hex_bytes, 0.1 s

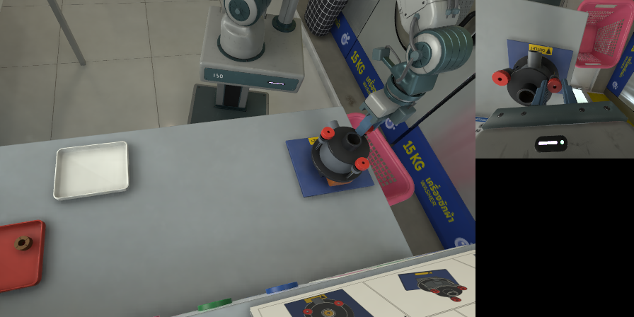R 364 508 364, 1 100 0, 90 -1 44, 27. Camera 1463, 10 88 46, 99 -11 0

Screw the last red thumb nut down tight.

8008008007FA804834FF5
